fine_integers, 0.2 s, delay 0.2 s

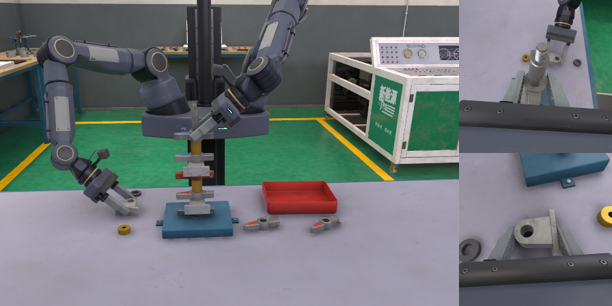R 491 -225 18, 10 76 -64, 99 -13 0, 60. L 570 -27 255, 2 -77 -64, -100 -3 0, 33. Base. Camera 1557 -2 548, -94 6 -33, 6 100 0
49100,-22547,1792,-18256,-16023,-8483,6037,57019,-2715,25482,17302,-16806,8081,3342,0,0,0

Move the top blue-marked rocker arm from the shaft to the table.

49084,-22594,1599,-18265,-16017,-8460,8237,57072,-2608,30333,17313,-16821,8073,44,2,0,2
